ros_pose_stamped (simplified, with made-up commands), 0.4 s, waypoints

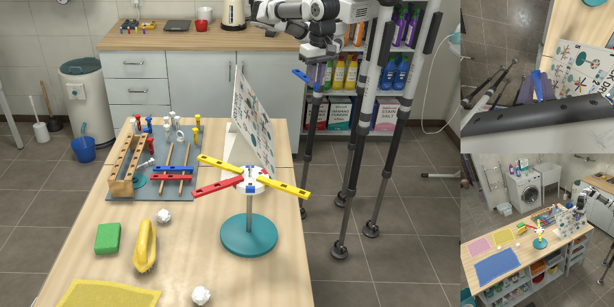R 582 364 1207, 1 0 -100, 100 -9 1, 17. Base. Camera 1343 1282 1741, -37 -74 -57, -89 46 -1
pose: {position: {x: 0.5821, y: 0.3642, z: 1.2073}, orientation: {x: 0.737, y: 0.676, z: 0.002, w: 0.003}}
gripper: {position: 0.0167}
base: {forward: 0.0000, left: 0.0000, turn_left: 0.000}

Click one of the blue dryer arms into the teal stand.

pose: {position: {x: 0.5823, y: 0.3632, z: 1.2076}, orientation: {x: 0.737, y: 0.676, z: 0.002, w: 0.003}}
gripper: {position: 0.0000}
base: {forward: -0.0045, left: 0.0159, turn_left: -0.014}
